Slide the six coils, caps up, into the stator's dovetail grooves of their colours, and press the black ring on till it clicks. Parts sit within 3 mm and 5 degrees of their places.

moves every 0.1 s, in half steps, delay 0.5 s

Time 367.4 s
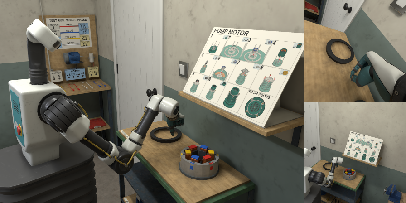C520 R528652540508599512536486592000t514531623i518544623m506543568r490541561l479540555e463659482

R496500498t501505498i501495498
R495506518498488499500t500499499i500499500
R493518539497472501500t500488500i499511501
R493532566497452501500t500481500i498522500
R492542586496436503500t500482500i498522500
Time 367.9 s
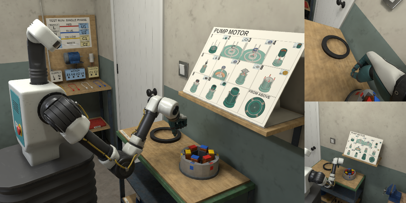C520 R528651538508599511539486591000t515539625i517551626m506544574r490541566l479539560e463659481

R489546596496430503500i499515499
R488546593498430504500
R489544575499438502500
R489536553501450503500t500499500
R491524527502468501500
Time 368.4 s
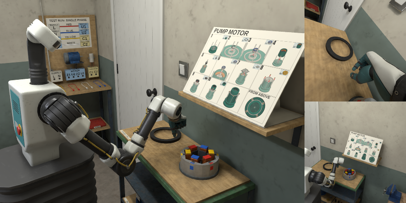C520 R528656546505599511518488598013t515527625i515565626m506544574r490541566l479539560e465655487

R493510510
R496500500
hold
hold
hold
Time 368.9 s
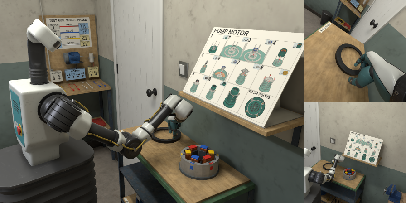C520 R526667565496599509468490594026t515519625i515575625m506544574r490541566l479539560e471642498

hold
hold
R496496498
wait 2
R494498499
hold
R494502499t500505500i500495500
R494516499
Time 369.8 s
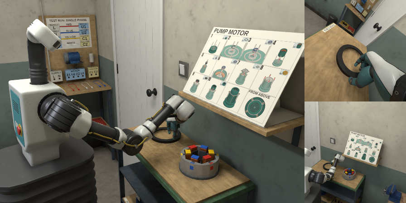C520 R526667565496599510465489593026t515518625i515575625m506544574r490541566l479539560e471642498

R494528499t500506500i500495500
R494534499t500505500i500495500
R494528499t500505500i500495500
R494520499t500505500i500495500
R495510497t500505500i500495500
R495504497t500505500i500495500
Rt500505500i500494500
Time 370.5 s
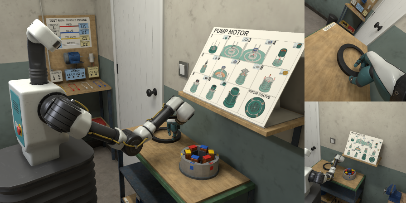C520 R526670565496599510466489593019t515523625i515571625m506544574r490541566l479539560e471642498

Rt500506500i500499500
Rt500504499i501496499
Rt501512496i502488496m500500498r500500498l500500498
Rt501519493i503480493m500500497r500500497
Rt502522492i504477492l501500497
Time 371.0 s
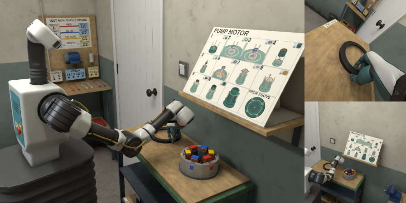C520 R526675565496599510466489593009t515530625i515565626m506544574r490541566l479539560e470644498

R494490499500502500500t502522492i504478492m500500497r500500497
R495474497500504500500m500500497r500500497l501501497
R498454481501516498500m500500497
R501442458501532498500m500500497r500500497l500500498
R506436427501550498500m500500497l500500498
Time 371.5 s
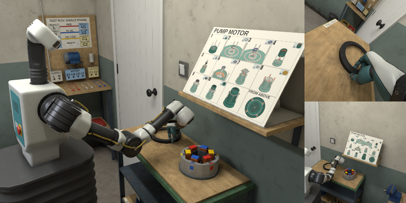C520 R526675565496599510466490593006t515532624i516562625m506544572r490541564l478539558e470644498

R508434405501558498500t504520493i502477491m500500497r500501497l500500498
R511434387502564496500
R511438378503568495500m500500497r500501498l500501498
R512444367505572496500
R511452360505574496500
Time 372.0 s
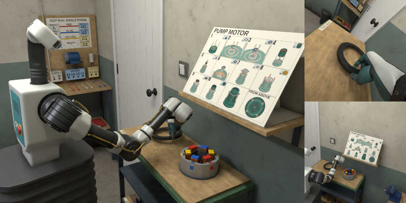C520 R526667560499599510480490597005t514533624i517563626m506544568r490541560l479540554e469647495

R513462356505576496500t504520493m500501499r500501499l500501499
R511476355505576496500
R510488361505574498500
R507496376505568498500
R505502406507554499500
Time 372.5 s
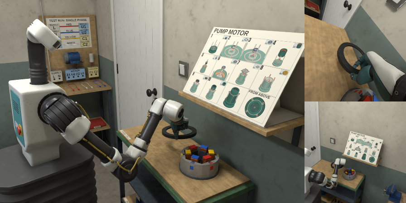C520 R530651528509599510540487591006t515533624i517563626m506544564r490542557l478541552e467660468

R502512443507536499500
R499514470504520500500
R497508487503510499500
hold
hold
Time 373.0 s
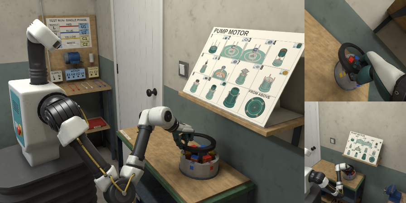C520 R534649497516598507583482553006t517533624i517563626m506545563r490542556l478542551e466658432

R497504496500500496500
R495510497499500493500
R495518497
R495518497
R497518496501502498500
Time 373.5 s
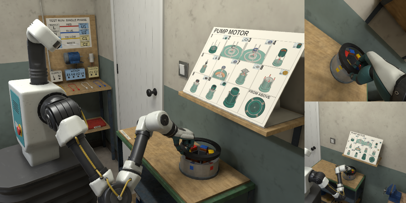C520 R534651494517598508587481545006t517533624i517563626m506545563r490542556l478542551e464657427

R497516496
R496512498501500498500
R496508498
R496506498
R497506496
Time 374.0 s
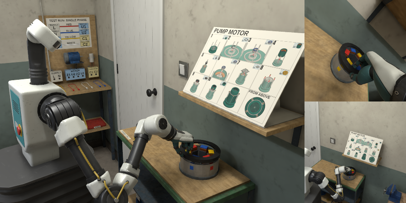C520 R534655494520598508587479545006t517533624i517563626m506545563r490542556l478542551e460660428

R497506496
R497504496
hold
hold
hold
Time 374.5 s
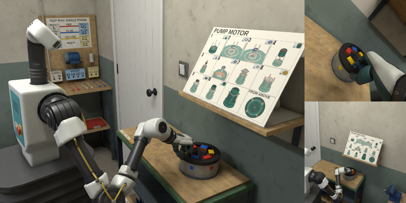C520 R534657494520598508587479545006t517533624i517563626m506545563r490542556l478542551e458661428

Rt501510497i500488496
Rt500499500i500499500
Rt500498500i500502500
Rt500496500i501504500
Rt500491500i500509499m500499503r500499502l500499501
Rt499491500i499508499m500499507r500499504l501497503
Rt499495500i498504499m500498508l500499504
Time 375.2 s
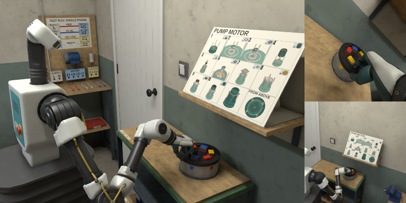C520 R534658494520598508587479545007t517532624i517563626m506545563r490542556l478542551e457661428

Rm500499507r500499507l501499503
R496494498i499499500r500499505l500501504
R496486498m500501503r500499505l501499504
R499478497i500499500l501499504
R501470498499500502500
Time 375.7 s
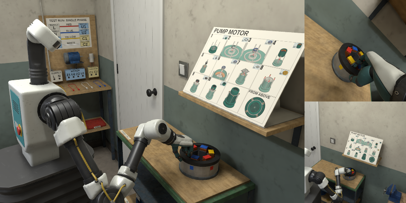C520 R534658494520598508587478545020t516523624i517572625m506544568r490541559l478540553e457661428

R512470504498500504500t500496500i500503500l500500501
R528474515495500509500
R548482525494500515500t500491500i500508500
R565488535493500519500
R566494538492500520500t500490500i500510500
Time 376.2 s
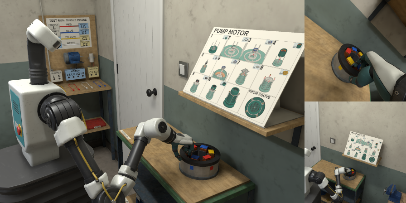C520 R534656494520598508587479545020t516522624i515572625m506544574r490540566l479539559e460660428

R559498535493500519500
R541498525495500513500
hold
hold
hold
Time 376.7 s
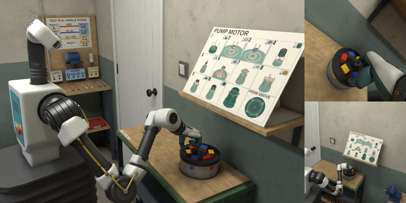C520 R545651500509600504589490545032t515514624i515579625m506544574r490540566l479539559e471657450

R496498498
Ri500501500
Rt500494500i500508499m500501505r500500501
Rt500480498i502523494m498512524r499502514l500499505
Rt500466490i504535487m497546540r497524541l499507530
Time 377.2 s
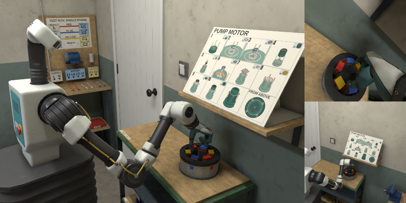C520 R551651504501600501589499546041t515508624i515585625m506544574r490540566l479539559e475654459

Rt499464484i505535484m498577530r496566545l495540545
Rt499474484i504523487m500574509r497581525l489578525
Rt500487489m501546493r500564501l490578495
Rr501533490l495548480
Rr501514493l501514488
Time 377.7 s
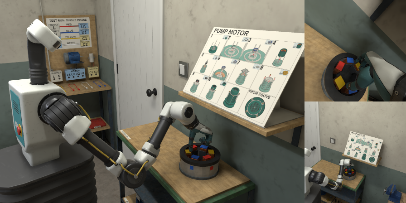C520 R551651504501600501589498546076t515490623i517607620m504556599r489542583l479537568e475654459

R496500498t500503503i500497503m500497503r500503499l502502498
R498510499t500504503i500498502m500499501
R498522499t500503503i500497503m500497503
R498532499t500505503i500496502m500498501
R496532498t499500500i500499501m500499500
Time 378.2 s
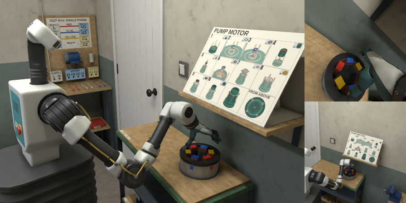C520 R551651504501600501589498546096t515463606i521630607m504630608r487628607l469622587e475654459

R496530498m500499500
R496524498t500498499
R496522498m500500501
R496524498
R496530498
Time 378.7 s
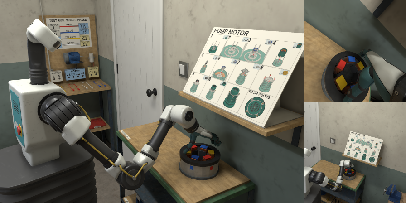C520 R552657504501600501589499546096t515469611i521625611m504626611r487627608l470622587e473656458

R495538497t501502502
R495544497
R495548497t501504503
R495550497
Rt501504503i500499500m500502500
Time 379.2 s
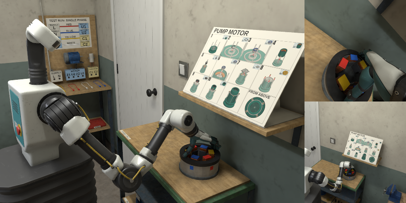C520 R552660504503600501589497546096t514465608i521626610m504627610r487627608l470622587e472657457

Rt501508506i500496502m500500501
Rt501513509i500493504m500498502
Rt501517511i500491505m500495503
R492532494t501516510i500492504
R492510494t501509507i500497502m500498502r500501499l500502498
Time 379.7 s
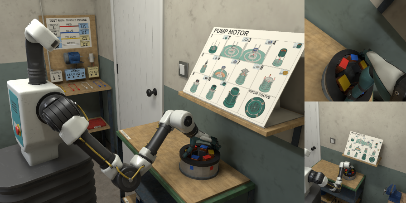C520 R552661504503600501589497545096t514464606i521626610m504627609r487627608l470622587e471658457

R494486495t501501501i500502498m500500501r500503497l499503497
R493460496t501498499i500504497m500501500l499503497
R497438485t500497497i500504496
R499426463t500497498i500503498m500501499l500501499
R503432432501498498500t500499499
R508434405
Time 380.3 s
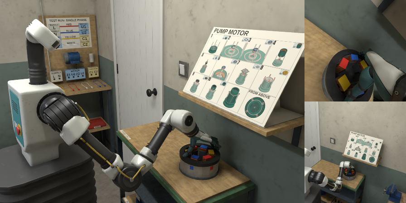C520 R552660504501600501589499546096t515466608i521626610m504630608r487628607l470623586e472657457

R510440402500500500500i500499500
R507452416500502500500
R502468447
R498484474500502500500
hold
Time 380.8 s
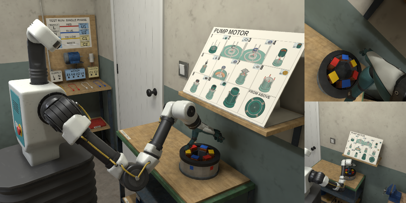C520 R553645493502600501588498547096t515464606i521630607m504630608r487630605l469625583e480648442

hold
hold
hold
hold
hold
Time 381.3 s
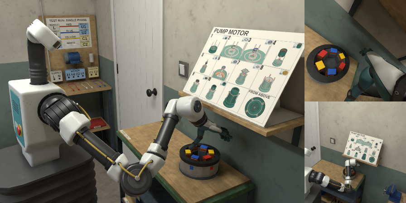C520 R555638482501600501589499546096t515464606i521629607m504630608r487630605l469625583e482638425

hold
hold
hold
hold
hold
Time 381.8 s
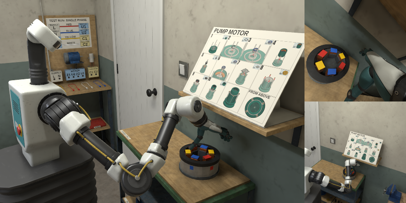C520 R555638482501600501589499546096t515464606i521629607m504630608r487630605l469625583e482638425

hold
hold
hold
hold
hold
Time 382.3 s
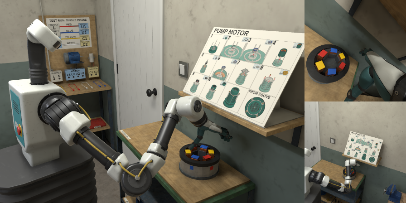C520 R555638482501600501589499546096t515464606i521629607m504630608r487630605l469625583e482638425

done
